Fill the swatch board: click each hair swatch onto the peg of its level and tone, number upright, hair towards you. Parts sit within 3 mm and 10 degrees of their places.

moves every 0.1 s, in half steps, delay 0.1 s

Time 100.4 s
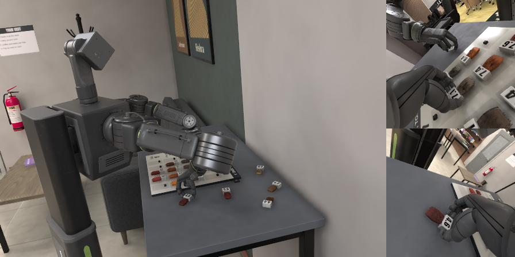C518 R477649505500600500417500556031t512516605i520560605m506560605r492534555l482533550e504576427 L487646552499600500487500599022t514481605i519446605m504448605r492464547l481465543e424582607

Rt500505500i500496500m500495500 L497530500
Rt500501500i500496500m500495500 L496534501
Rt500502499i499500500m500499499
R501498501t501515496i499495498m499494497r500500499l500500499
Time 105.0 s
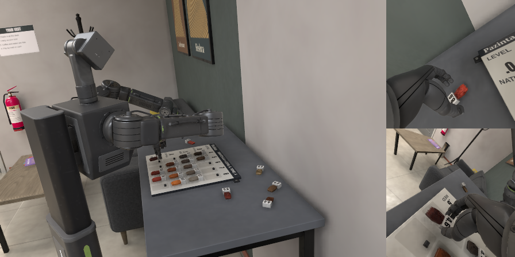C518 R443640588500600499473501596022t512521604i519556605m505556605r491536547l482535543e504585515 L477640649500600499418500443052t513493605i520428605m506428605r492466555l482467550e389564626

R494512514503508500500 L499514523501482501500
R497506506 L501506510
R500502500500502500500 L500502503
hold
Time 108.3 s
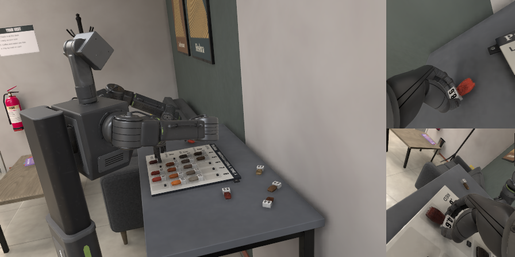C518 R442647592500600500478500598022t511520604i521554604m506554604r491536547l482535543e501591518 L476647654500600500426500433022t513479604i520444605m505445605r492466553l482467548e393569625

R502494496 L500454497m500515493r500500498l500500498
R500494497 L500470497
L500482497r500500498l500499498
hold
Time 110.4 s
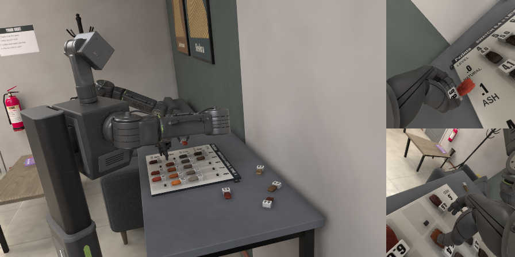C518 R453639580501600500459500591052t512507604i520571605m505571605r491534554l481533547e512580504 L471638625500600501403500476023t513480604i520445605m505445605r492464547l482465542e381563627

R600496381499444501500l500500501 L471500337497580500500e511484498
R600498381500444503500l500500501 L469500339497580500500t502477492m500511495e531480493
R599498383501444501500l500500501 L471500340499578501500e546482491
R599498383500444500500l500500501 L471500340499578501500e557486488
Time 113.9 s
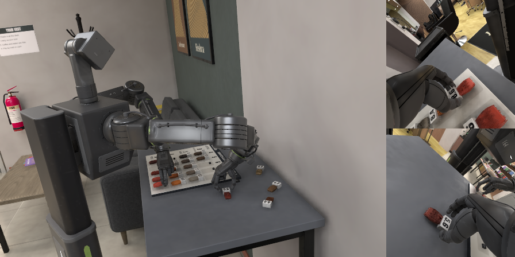C518 R514649510500600500400500496036t513514604i520562605m505564605r491534556l482533550e516573451 L454644530500600500483500599022t514480604i519445605m506445605r492464547l482465542e421567611

R497500500t500504500i500496500m500496500 L497522500
Rt500504500m500496500 L497526500
Rt500504500i500496500m500496500 L496532501
Rt500504500i500496500m500496500 L496536501
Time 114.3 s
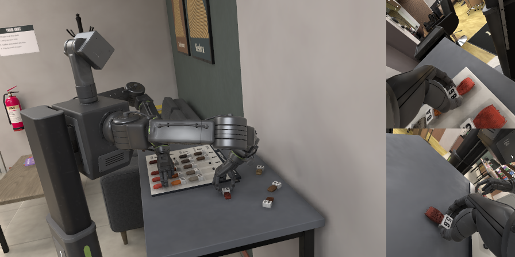C518 R514649509500600500400500496027t513518604i520558605m505559605r491534556l482533550e516573451 L454647529500600500483500599022t514480604i519445605m505446605r492464547l482465542e421568610

Rt500499500i500501500m500498500 L497534503t502468487i499515495
R499498501t501511498i499496499m500496499r500500499l500500499 L497530503
R500488503t502523493i499491497m500491496r500500497l500500498 L496522504
R500476503t503531488i498486496m499487494 L496512504
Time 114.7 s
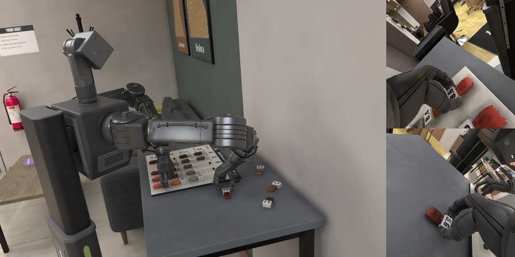C518 R513649509500600500400500496026t513519605i520557605m505557605r491534556l482533550e516573451 L454648529500600500483500599022t514481604i519447604m505447603r492464547l482465542e422569610

R500460500m499486494l501500498e499476493 L496504504e500510503
R497448500t503529489i498484495m499485494r500500498l501500498e498468491 L496496504e497494500
R497446500r500500498e497464494 L497492503
R496454501r500500498l500500498e497474494 L497492503
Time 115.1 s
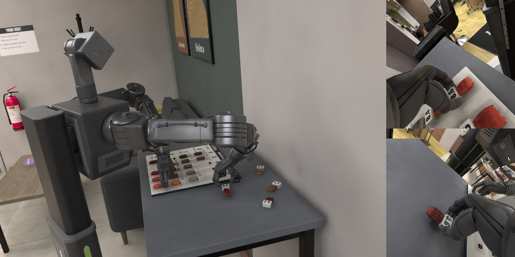C518 R514644509500600500400500496022t513522604i519557605m505557605r491534553l483533547e516570450 L454647529500600500483500599022t514481604i519446605m505446604r492464547l482465542e421569610

R497470500t503529488r500500498l500500498e499482499
R497484500 L496494501
Rr500500498l500501498 Lt502469488m499515493
hold
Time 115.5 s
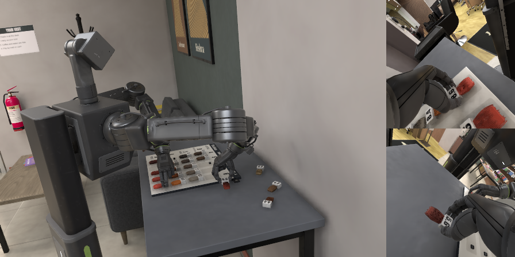C518 R514638509500600500400500496022t513522604i520556605m505556605r492534550l482533545e515566449 L454647529500600500483500599022t514480604i519445605m505446605r492464547l482465542e421568610

hold
R490498507500504500500t502528489i498485495m500486494r500501498l500501499 L496498501t501476492i499512496m499511495
R484498512500508500500t502526490i498486496m500487495 L496502501t500492498i500504499m500504499
R474498521500512500500t502525491i498487496m500488495 Lt500501500i500499500m500499500
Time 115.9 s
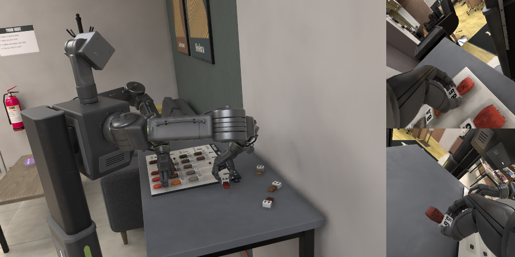C518 R514638510500600500400500496022t513522604i520556605m505556605r492534549l482534543e515566449 L454647529500600500483500599022t514480604i519445605m505446605r492464547l482465542e421568610

R467500530500518500500t502524491r500501499 L497500500t500501500i500499500
R459500538500524500500t502523492 L497490500t500502500i500498500m500498500
R451498544500528500500i499488496r500501499 L497476503t500502500i500498500m500498500
R447498548500530500500t501522493m499489496e504496513 L494466514500492500500t500505500i500495500m500494500r500501501l500501501
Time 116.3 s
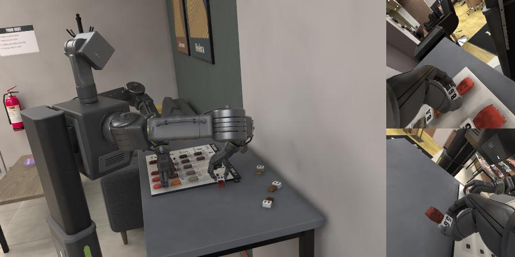C518 R509638514500600500400500505022t513522604i519556605m506557605r492535547l482535543e516567450 L454647530500600500483500599027t514482605i520443605m505443605r492464547l482465542e421568610

R444498551503530500500e505494517 L490464528500482500500t499508500i500490500m500489500r500500503l501502502
R444498551503530500500 L486468548500468500500t499510500i500488500m500487500r500501504l500501503
R444498551501532501500 L483472564500458500500r500503504l501501505
R444498551500532500500 L479480584500444500500r500502505l500501504
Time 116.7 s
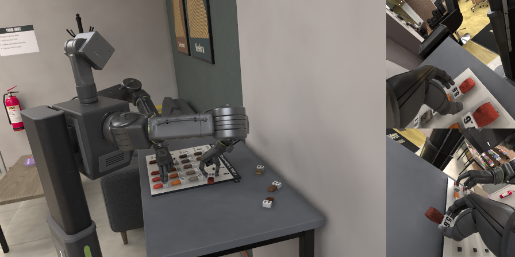C518 R501638522500600500403500523022t512521604i520556605m506557605r492536547l482535543e516566453 L453641534500600500475500597044t513489605i520433606m505433605r492464549l482466544e417563613

R444498551500532500500t503522493i499490497 L476486601500434500500t500501500l500500503
R444498551501532499500e506490530 L472492612500428500500r500499503l500500501
R444498551501532501500e505488536 L472496618500424500500r500500502l500500501
R444498551501532501500 L472498618500424500500
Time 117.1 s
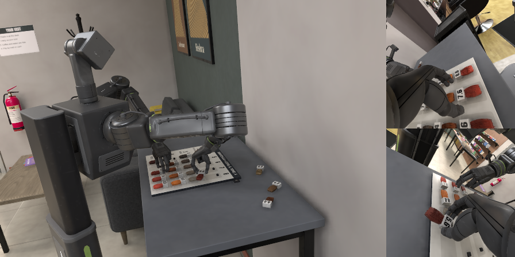C518 R492638531500600499408501540023t512521604i520556605m506556605r492536547l482535543e517565457 L450638549500600500443500582052t513493605i520429605m505429605r492466554l482467548e399560623

R445498550501530501500 L473500616500422500500l500500501
R445500550501530499500 L473500616501422501500
R445500550501532499500e505492547 L472500618501424501500
R445500550501532499500 L473500619503424500500
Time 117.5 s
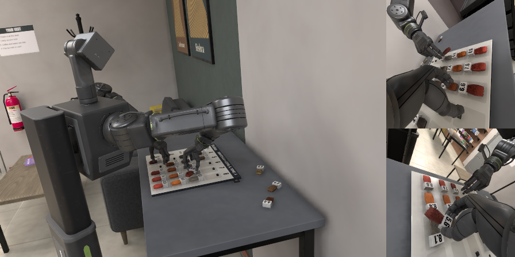C518 R483638540500600499417500556023t512521604i520556605m506556605r492536547l482535543e518562464 L446638569500600499413500549052t513493605i520429605m505429605r492466556l482467549e374567628

R445498550501532501500e502488555 L473500619503424500500
R444498548501530501500e498488564 L473500619503422500500
R445498547501530501500e497494562 L475500618501422501500
R444498548501532501500e496504564 L473500616501422501500
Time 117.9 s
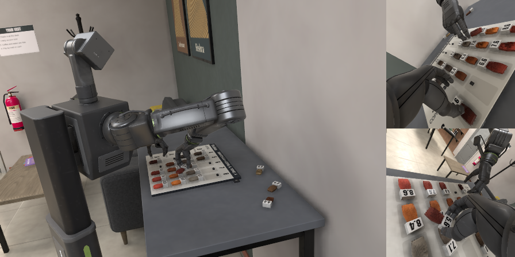C518 R474638549501600499429501570023t512521604i520556605m506556605r492536547l482535543e518560474 L442638589500600500400500507052t513493605i520429605m505429605r492466556l482467549e356570627

R444498548501532501500 L475500618501424501500
R445498550501532501500 L475498618503424500500
R445500550501532501500t504522493 L475498618503424500500
R447500548503532500500 L475498618500422500500
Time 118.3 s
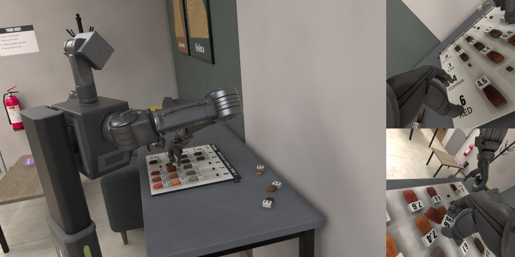C518 R465638557500600499442501582022t512521604i520556605m506556605r492536547l482535543e518561485 L437638609500600500407500463052t513493605i520429605m505429605r492466556l482467549e347572624

R447500548503532500500 L475500618500422500500
R447498548503532500500 L475500618501422501500e510496505
R448500550501532499500 L475502615501424501500e520494507
R450504546500532500500 L478504609501428501500
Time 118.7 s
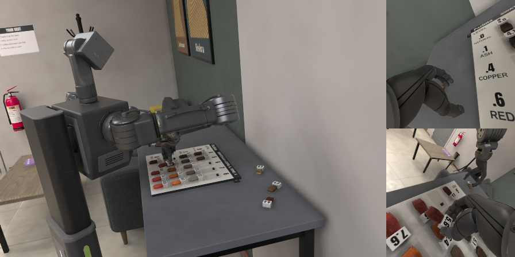C518 R456638566500600500458501591023t514521604i520556605m505556605r492536547l482535543e516569495 L433638629500600499432500426052t513493605i520429605m505429605r492466556l482467549e345572623

R453508543501528501500 L478510601501432501500
R460512536503524500500e473534554 L482514587501442501500
R466516528503520500500e474526548 L487518569501452501500
R476516519503514500500e480520534 L492518548503466500500
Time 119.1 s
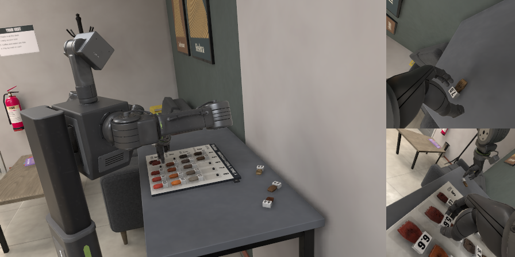C518 R448640574500600499474501596023t514521604i520556605m505556605r492536547l482535543e511576506 L429640647500600499466499406052t513493605i520429605m505429605r492466556l482467549e349572625

R485516511500510500500e486522521 L494516529503478500500
Re494516508 L498510515
R496504498
Rt501523492m499490496
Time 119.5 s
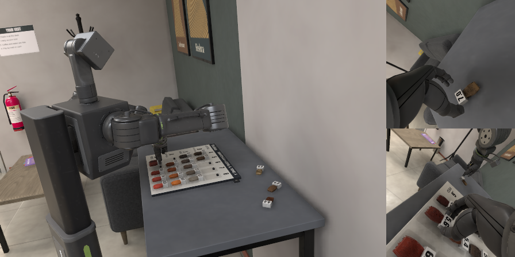C518 R445642577500600500481500598023t514521604i520556605m505556605r492536547l482535543e509579510 L428643654500600500482500402052t513493605i520429605m505429605r492466556l482467549e352572625

hold
hold
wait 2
L500498494
R503498494
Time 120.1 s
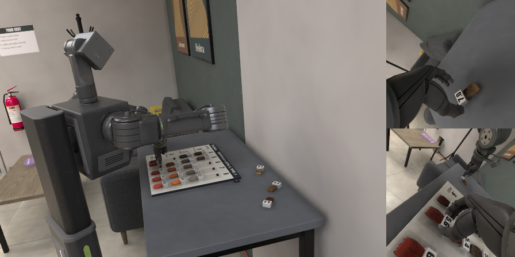C518 R445642577500600500481500598022t513521604i520556605m505556605r492536547l482535543e509580510 L428643655500600500482500402052t513493605i520429605m505429605r492466556l482467549e352573626

L502498496
L502496496
R500500497
hold
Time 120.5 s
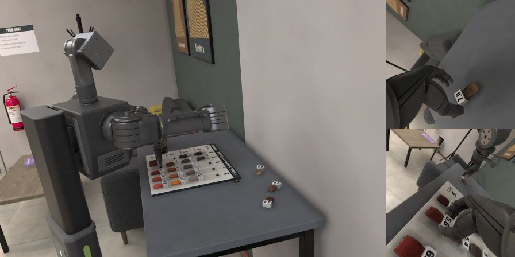C518 R445642576500600500481500598022t513521604i520556605m505556605r492536547l482535543e509579510 L429643654500600500482500402052t513493605i520429605m505429605r492466556l482467549e352573626

hold
R499502499 L499508499t500498500i500502500m500502500
R500502500t502528489i498486496m500487495 L499518499t500495500i500504500m500505500
R500504500t502530488m500486494 L499526496i500505500
R500506500i498485495 L499528496499498501500t500495500i500505500m500505500
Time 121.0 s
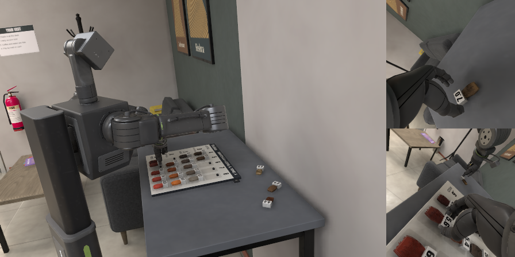C518 R445643576500600500481500598022t513521604i520556605m505556605r492536547l482535543e509580510 L428644654500600500482500402049t513491605i520430605m505430605r492466556l482467549e353573626

R499508499 L499526496t500496500i500505500m500505500
R500512497 L500518497t500496500i500505500m500505500
R500514497 L500510497t500496500i500505500m500505500
R500518497 Lt500496500i500505500m500505500
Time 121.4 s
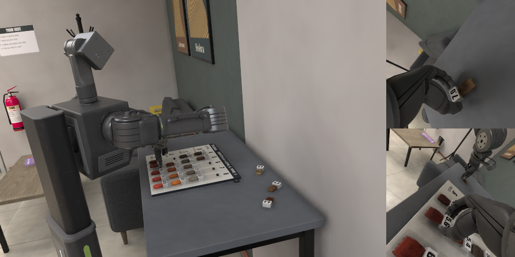C518 R445644577500600500481500598022t512521604i520556605m506556605r492536547l482535543e508581510 L428649654500600500483500401037t513486605i520437605m505437605r492466556l482467549e354575626

R499522496t505530488 Lt500496500i500505500m500505500
R500528497 Lt500496500i500505500m500505500
R500530497 Lt499495500i500506500m500505500
R500534497500500500500 L499500499t499500500i500506500m500505500
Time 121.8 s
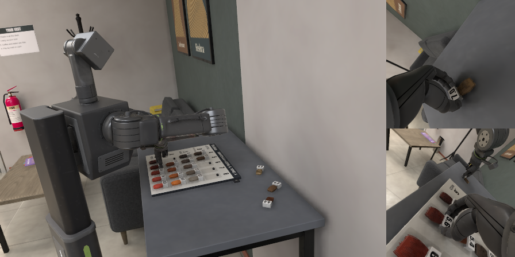C518 R445647577500600500481500598022t512521604i520555605m506556605r492536547l482535543e508583510 L428649654500600500483500401027t513482605i520442606m505442605r492466556l482467549e355575626

R500534497 Lt500494499i500503499m500502499
Re497516500 L500498500t502481495i499507497m500507497r500500498l501500499
R502522496 L501490501t504469489i498511496m499511495l501500498
R502512496 L501476501t504468488i498514495m499513494r500500497
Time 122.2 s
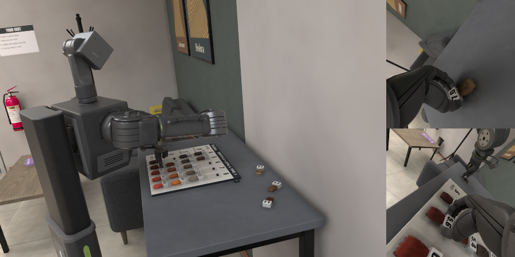C518 R445648577500600501481499598022t511520604i520554604m506554603r492536547l482535543e508584510 L428649654500600500483500401024t513481605i520445605m505445605r492466555l482467549e355575626

R502502496 L501460499i498516495m499515494l500500498
R500496494 L500448497i498517494r500500498l500500498
R500494494 L500446497t503470488r500500498
R500492494 L500452497r500500498l500499498
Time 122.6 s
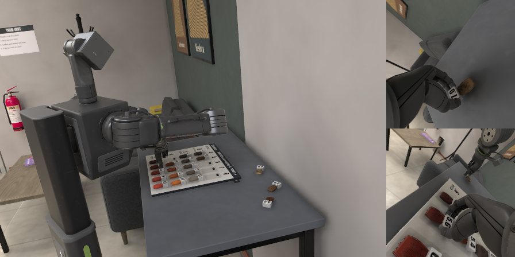C518 R445647577500600500481500598022t512520604i520554604m506555604r492536547l482535543e508583510 L428644654500600500483500401022t513479604i519445605m504445605r492467552l482467547e353573626

L500468497
Lr500500498l500499498
hold
hold
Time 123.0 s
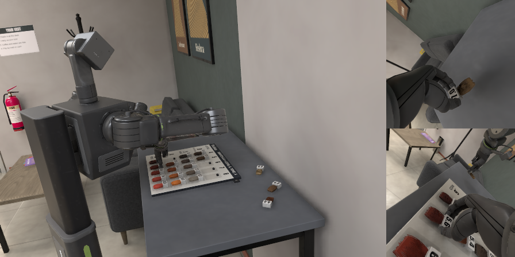C518 R445647577500600500481500598022t512521604i520555605m506556604r492536547l482535543e508583510 L428638654500600500483500401022t513479604i519445605m504445605r492467550l482466545e351572625

Lr500499498l500499499
hold
R500498497t501516496i499493498m499492497 L499500493501502499500t502472489i499515495m500513494
R500500497t500499500i500499500m500499500 L498498489501506499500t501473490r500499499
R500502497i500501500m500501500 L498498480500512500500t501475491i499514496m500512495
Rt500499500i500502500m500502500 L497498473500518500500
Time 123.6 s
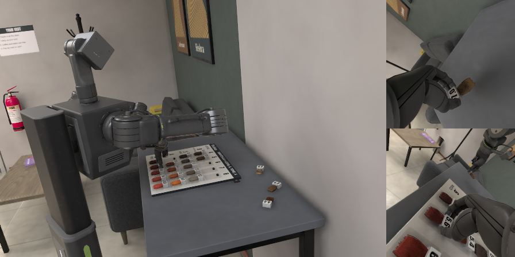C518 R445647577500600500481500598024t512519605i521555605m506556605r492536547l482535543e508583510 L428638653500600500482500402022t513479604i519445605m504445605r492466548l482464543e351572625

R499494496t500499500i500502500m500502500 L496498466500524500500t501476492i499513496m500511495r499499499
R499482496t500498500i500503500m500503500 L496500460500530500500
R500470497t501493499i500509500m500509500r500500502l500500502 L496500460500530500500
R500460497t501488499i500514500m500513500r500499503l500499503e506466500 L497498464500526500500
